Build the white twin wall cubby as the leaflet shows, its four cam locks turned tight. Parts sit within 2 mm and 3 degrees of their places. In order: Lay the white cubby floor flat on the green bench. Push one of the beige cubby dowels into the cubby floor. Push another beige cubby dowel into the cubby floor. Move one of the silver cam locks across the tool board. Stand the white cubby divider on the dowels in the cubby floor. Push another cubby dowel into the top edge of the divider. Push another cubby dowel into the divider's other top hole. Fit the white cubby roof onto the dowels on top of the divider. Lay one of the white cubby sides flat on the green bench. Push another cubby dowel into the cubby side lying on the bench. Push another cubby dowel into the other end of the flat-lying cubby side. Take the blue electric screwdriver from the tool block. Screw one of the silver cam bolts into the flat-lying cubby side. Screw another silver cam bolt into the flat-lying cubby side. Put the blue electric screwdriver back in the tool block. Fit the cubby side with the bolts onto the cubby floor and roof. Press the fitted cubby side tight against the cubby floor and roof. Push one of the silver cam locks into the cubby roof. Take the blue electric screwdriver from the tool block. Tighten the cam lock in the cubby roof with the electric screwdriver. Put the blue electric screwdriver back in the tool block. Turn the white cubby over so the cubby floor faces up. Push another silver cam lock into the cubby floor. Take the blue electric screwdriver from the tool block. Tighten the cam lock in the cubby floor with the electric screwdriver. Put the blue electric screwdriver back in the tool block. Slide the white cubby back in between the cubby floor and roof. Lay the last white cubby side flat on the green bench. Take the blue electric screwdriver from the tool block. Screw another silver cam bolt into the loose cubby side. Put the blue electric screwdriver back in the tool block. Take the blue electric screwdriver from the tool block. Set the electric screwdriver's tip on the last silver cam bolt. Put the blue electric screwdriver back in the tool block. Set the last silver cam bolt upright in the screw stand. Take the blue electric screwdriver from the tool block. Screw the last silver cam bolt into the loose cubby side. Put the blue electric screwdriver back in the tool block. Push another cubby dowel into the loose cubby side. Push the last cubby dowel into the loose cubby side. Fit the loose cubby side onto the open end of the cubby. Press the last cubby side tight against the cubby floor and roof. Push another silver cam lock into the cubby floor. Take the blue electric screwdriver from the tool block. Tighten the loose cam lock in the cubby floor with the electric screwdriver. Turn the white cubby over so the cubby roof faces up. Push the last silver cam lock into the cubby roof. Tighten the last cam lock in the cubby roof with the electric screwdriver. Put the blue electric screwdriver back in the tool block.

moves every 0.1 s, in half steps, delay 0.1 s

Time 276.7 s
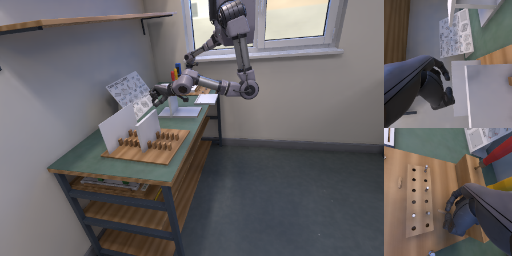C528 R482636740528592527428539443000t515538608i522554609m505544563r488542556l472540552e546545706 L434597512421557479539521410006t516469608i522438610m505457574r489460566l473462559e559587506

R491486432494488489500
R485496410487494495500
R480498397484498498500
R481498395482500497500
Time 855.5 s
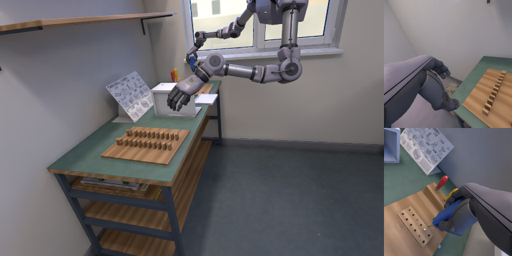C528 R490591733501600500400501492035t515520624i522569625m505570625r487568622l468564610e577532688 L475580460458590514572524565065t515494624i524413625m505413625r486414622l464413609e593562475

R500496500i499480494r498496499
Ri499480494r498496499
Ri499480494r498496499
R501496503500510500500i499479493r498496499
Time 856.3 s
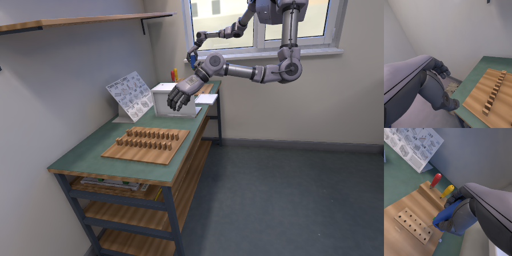C528 R492589734501600500401501515035t515520624i522569625m505570625r487568622l468564610e584533689 L475580460458590514572524565065t515494624i524413625m505413625r486414622l464413609e593562475

R509488510502538501500i499480493r498496499
R510488508500538500500i499480494r498496499
R511488509500538500500i499480494r498496499
R511488511500538500500i499480494r498496499
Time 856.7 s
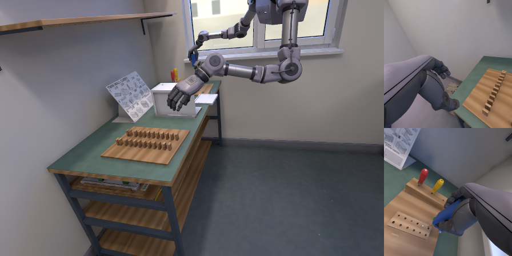C528 R494587736501600500409501542035t515520624i522569625m505570625r487568622l468564610e589534690 L475580460458590514572524565065t515494624i524413625m505413625r486414622l464413609e593562475

R511488511500538500500i499479493r498496499
R510488508500538500500i499479493r498496499
R510488508500538500500i499479493r498496499
R510490508500538500500i499480494r498496499
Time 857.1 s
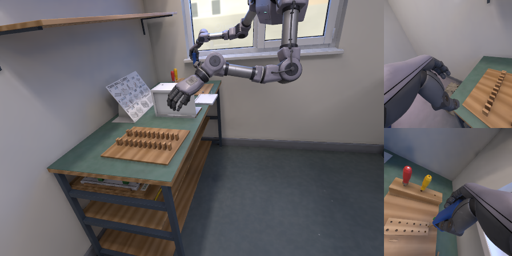C528 R496585738501600499424501566035t515520624i522569625m505570625r487568622l468564610e590535689 L475580460458590514572524565065t515494624i524413625m505413625r486414622l464413609e593562475

R509488510501538498500i499480494r498496499
R510488508501538498500i499479493r498496499
R510488508500536500500i499479493r498496499
R510488508500536500500i499479493r498496499
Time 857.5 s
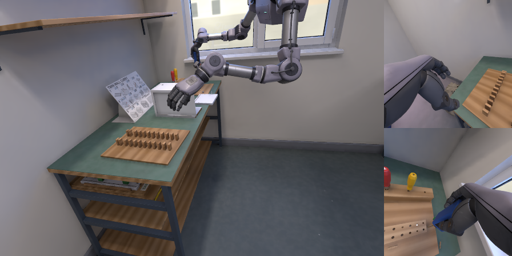C528 R499583740501600499445501584035t515520624i522569625m505570625r487568622l468564610e588537687 L475580460458590514572524565065t515494624i524413625m505413625r486414622l464413609e593562475

R511488511500538500500i499479493r498496499
R509488510501538498500i499479493r498496499
R510490508501538498500i499480494r498496499
R510488508500538500500i499480494r498496499
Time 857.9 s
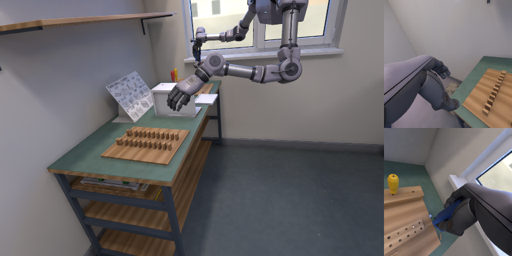C528 R501581742500600499471501596035t515520624i522569625m505570625r487568622l468564610e583539684 L475580460458590514572524565065t515494624i524413625m505413625r486414622l464413609e593562475

R511488509500536500500i499479493r498496499
R508490508501526498500i499479493r498496499
Ri499479493r498496499
Ri499479493r498496499
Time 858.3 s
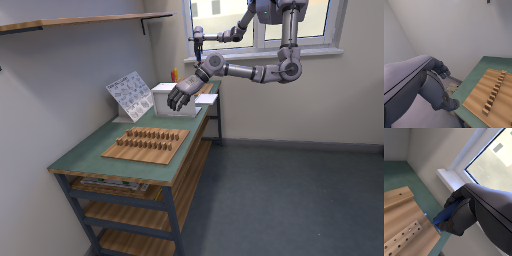C528 R502579743500600499490501599035t515520624i522569625m505570625r487568622l468564610e579539682 L475580460458590514572524565065t515494624i524413625m505413625r486414622l464413609e593562475

Ri499479493r498496499
Ri499479494r498496499
Ri499480494r498496499 B505499500
Ri499479493r498496499 B516496500
Ri499479493r498496499 B530492500
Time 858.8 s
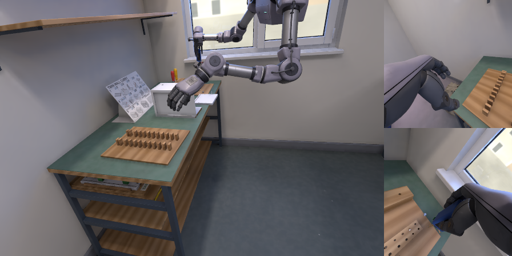C528 R502580743501600499490501599035t515520624i522569625m505570625r487568622l468564610e576539683 L474580460458590514572524565065t515494624i524413625m505413625r486414622l464413609e590562475

Ri499479493r498496499 B542488499
Ri499480493r498496499 B552486499
Ri499480493r498496499 B558485499
R498498499498500499500i499480493r498496499 B560484499
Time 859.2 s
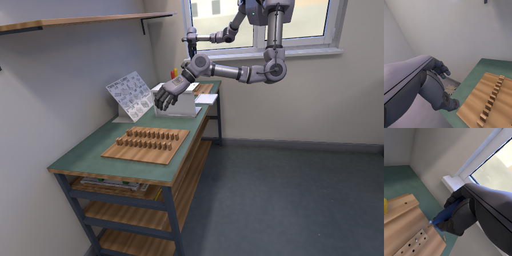C528 R483579749501600499490501599035t515520624i522569625m505570625r487568622l468564610e556539689 L455580466458590514572524565065t515494624i524413625m505413625r486414622l464413609e569562481

Ri499480494r498496499 B557485499
Ri499480494r498496499 B549487500
Ri499480494r498496499 B540490500
Ri499479493r498496499 B528493500
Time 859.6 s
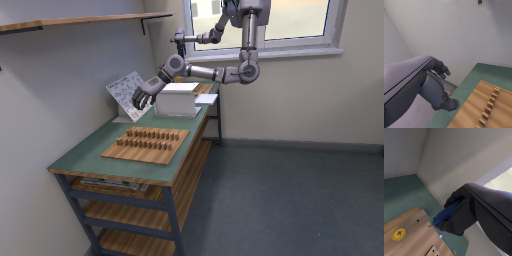C528 R459579756501600498490502599035t515520624i522569625m505570625r487568622l468564610e534539695 L431579473458590514572524565065t515494624i524413625m505413625r486414622l464413609e547562488

Ri499479493r498496499 B514496499
Ri499479493r498496499
Ri499479493r498496499
Ri499480493r498496499
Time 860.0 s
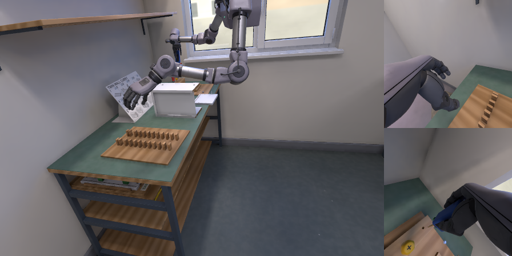C528 R455579758501600498490502600035t515520624i522569625m505570625r487568622l468564610e531539696 L426580475458590514572524565065t515494624i524413625m505413625r486414622l464413609e544562489

Ri499480493r498496499
Ri499480494r498496499
Ri499480494r498496499
Ri499480494r498496499
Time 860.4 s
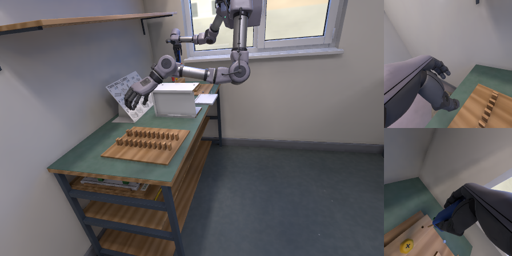C528 R455579758501600498490502599035t515520624i522569625m505570625r487568622l468564610e531539696 L426580474458590514572524565065t515494624i524413625m505413625r486414622l464413609e544562489

Ri499479493r498496499
Ri499479493r498496499
Ri499479493r498496499
R492504499i499479493r498496499
R479512498i499480493r498496499
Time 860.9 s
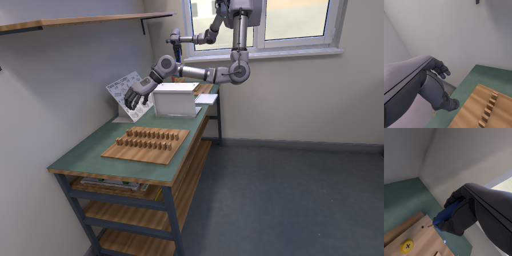C528 R455579758501600499490502600035t515520624i522569625m505570625r487568622l468564610e530540696 L426580474458590514572524565065t515494624i524413625m505413625r486414622l464413609e544562489

R480518496i499480493r498496499
R490522498i499480494r498496499
R499520502i499480494r498496499
R499510502i499480494r498496499
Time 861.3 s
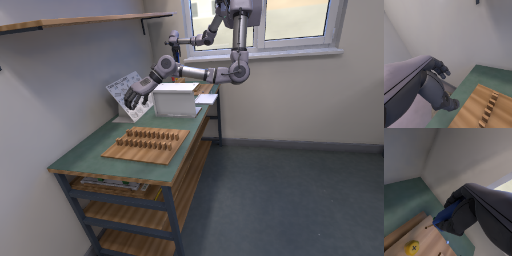C528 R452584757501600498490502599035t515520624i522569625m505570625r487568622l468564610e526541693 L426580474458590514572524565065t515494624i524413625m505413625r486414622l464413609e544562489

R497502501502500501500i499479493r498496499
Ri499479493r498496499
Ri499479493r498496499
R500498500i499480494r498496499
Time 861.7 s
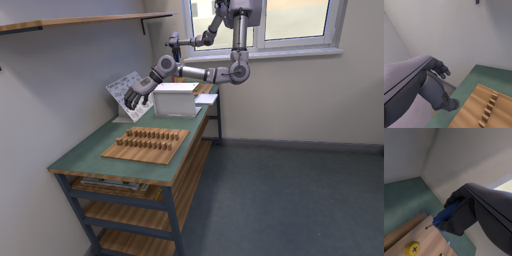C528 R452585757501600499490501600035t515520624i522569625m505570625r487568622l468564610e526541692 L426580474458590514572524565065t515494624i524413625m505413625r486414622l464413609e544562489

Ri499480494r498496499
Ri499479493r498496499
Ri499479493r498496499
Ri499479493r498496499
Ri499479493r498496499
Ri499479494r498496499
Ri499479494r498496499
R499504502i499479493r498496499
R501514503i499479493r498496499
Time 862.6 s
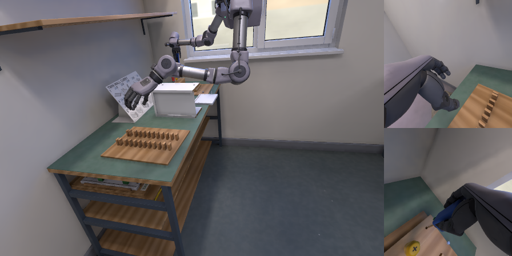C528 R452586757501600499490501600035t515520624i522569625m505570625r487568622l468564610e526541692 L426580474458590514572524565065t515494624i524413625m505413625r486414622l464413609e544562489

R502522501i499479493r498496499
R502524501i499480493r498496499
R501518503i499480493r498496499
R499512502i499480493r498496499
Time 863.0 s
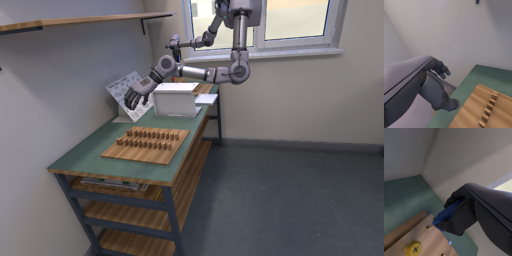C528 R452591757501600499490501600035t515520624i522569625m505570625r487568622l468564610e525543691 L426580474458590514572524565065t515494624i524413625m505413625r486414622l464413609e544562489

R499510502i499480493r498496499
R500510500i499480493r498496499
R500506500i499480494r498496499
R500502500i499480494r498496499
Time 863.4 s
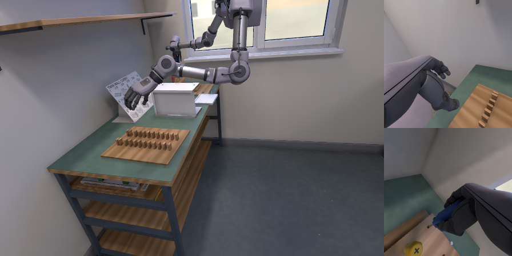C528 R452593757501600499490501600035t515520624i522569625m505570625r487568622l468564610e525543690 L426580474458590514572524565065t515494624i524413625m505413625r486414622l464413609e544562489

Ri499480494r498496499
Ri499479493r498496499
Ri499479493r498496499
Ri499479493r498496499
Ri499479493r498496499
Ri499479493r498496499
Ri499479493r498496499
Ri499479493r498496499
Ri499479493r498496499
R499510502i499479493r498496499
R499526502i499479493r498496499
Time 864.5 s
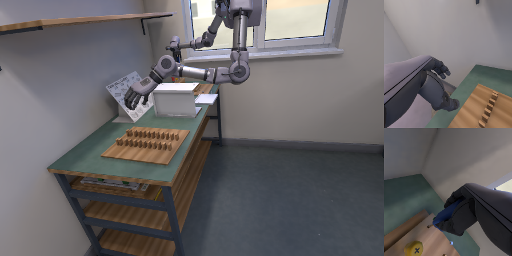C528 R452593757501600499490501600035t515520624i522569625m505570625r487568622l468564610e525543690 L426580474458590514572524565065t515494624i524413625m505413625r486414622l464413609e544562489

R500538500i499479493r498496499
R500540500i499479493r498496499
R500540500i499479493r498496499
R500536500i499479493r498496499
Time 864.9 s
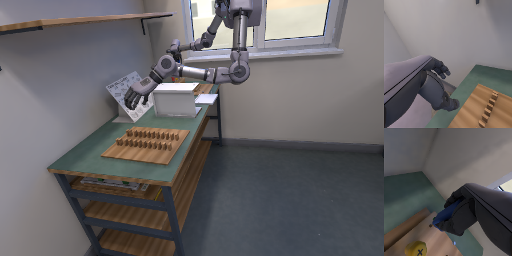C528 R452602757501600499490501599035t515520624i522569625m505570625r487568622l468564610e522544687 L426580474458590514572524565065t515494624i524413625m505413625r486414622l464413609e544562489

R498526499i499479493r498496499
Ri499479493r498496499
R499500502i499479493r498496499
Ri499479493r498496499
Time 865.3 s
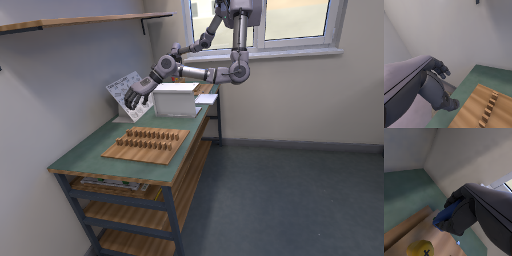C528 R452607757501600499490501600035t515520624i522569625m505570625r487568622l468564610e520545685 L426580474458590514572524565065t515494624i524413625m505413625r486414622l464413609e544562489

Ri499479493r498496499
Ri499479493r498496499
Rt502527493i500486496m500491497r499498500
Rt500506499i500497499m500498499r500499500
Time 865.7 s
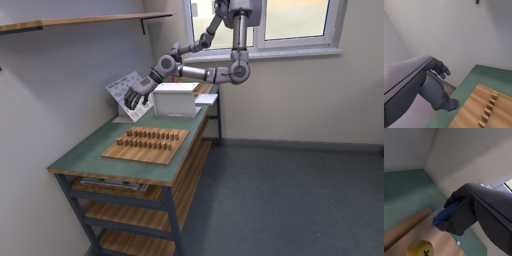C528 R452607757501600499490501600035t515520624i522569625m505570625r487568622l468564610e520545685 L426580474458590514572524565065t515494624i524413625m505413625r486414622l464413609e544562489

Rt500499500i500501500m500501500r500501500
Rl500501500
Ri500501500m500501500r500501500l500502500
Rt500500499i500501500m500501500r500501500
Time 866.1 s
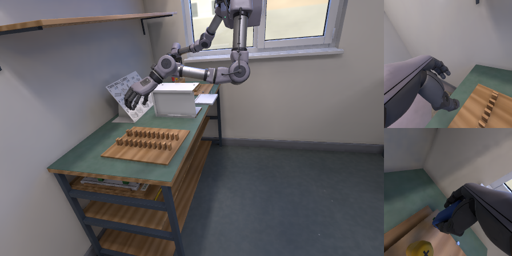C528 R452606757501600499490501600039t515517624i523571625m505572626r487569622l468565610e520545685 L426580474458590514572524565065t515494624i524413625m505413625r486414622l464413609e544562489

R500500500t500497500i500503500m500504500r500504500l499504500
Rt500494500i501507500m500507500r499509500l498509500
Rt500493500i501510500m500509500r499512500l497515500
Rt500493500i501511500m500510500r499512499l497516500
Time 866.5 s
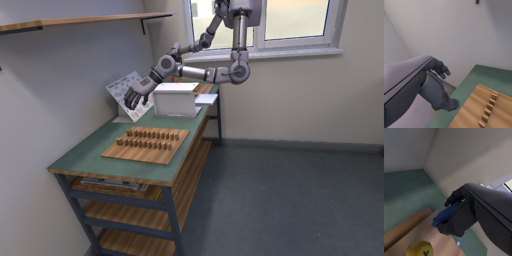C528 R452606758501600499490501600051t515512624i523578625m505578626r487577622l466574610e520545685 L426580474458590514572524565065t515494624i524413625m505413625r486414622l464413609e544562489

Rt500494500i501509500m500508500r499510499l497513500
hold
Rt500498500i500502500
hold
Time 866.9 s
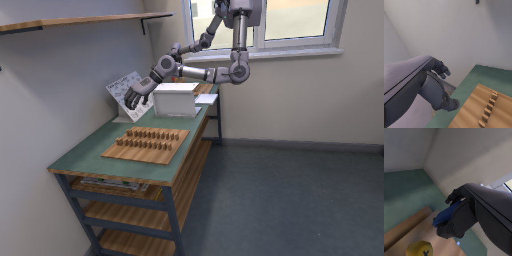C528 R452607757501600499490501600065t515507624i524587625m505586626r486587621l464587610e520545685 L426580474458590514572524565065t515494624i524413625m505413625r486414622l464413609e544562489

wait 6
R500472500
R500442500
R502430501
R500430500
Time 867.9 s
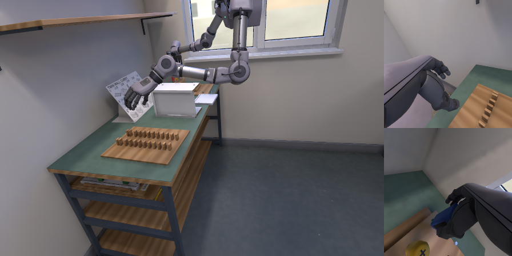C528 R452599757501600499490501600065t515507624i524586625m505586626r486587621l464587610e524544689 L426580475458590514572524565065t515494624i524413625m505413625r486414622l464413609e544562489

R500436500
R500444500
R500462500
R500478500
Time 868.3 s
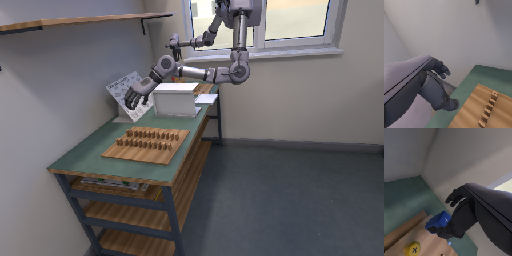C528 R452586757501600499490501600065t515507624i524586625m505586626r486587621l464587610e527541693 L426580474458590514572524565065t515494624i524413625m505413625r486414622l464413609e544562489

R500492500
hold
R500500500
hold
hold
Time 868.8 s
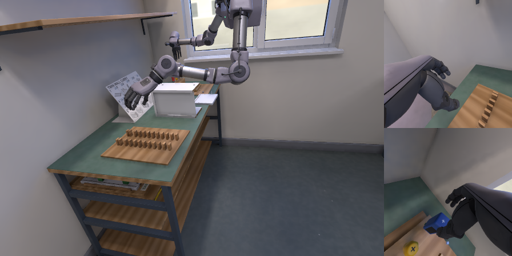C528 R452584757501600499490501600065t515507624i524587625m505586626r486587621l464587610e527541693 L426580474458590514572524565065t515494624i524413625m505413625r486414622l464413609e544562489

Ri500501500
Rt500496501i500505501m500488496r501493499l500499500
Rt500489501i501512501m500470481r502471489l504481500
Rt500484499i501515499m500462463r503455466l509457485
Rt500486498i501512498m500471460r502462451l509453462
Rm500486471r501482457l505470453
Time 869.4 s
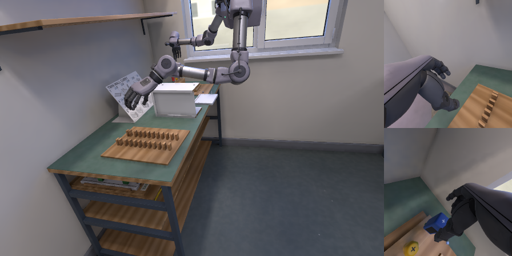C528 R452584757501600499490501600068t515492624i526602625m505548591r489543590l472545595e527541693 L426580474458590514572524565065t515494624i524413625m505413625r486414622l464413609e544562489

hold
Ri500501500m500498493r500499494l500501487
Rm500500495r500500498l500501496
Rl500501497
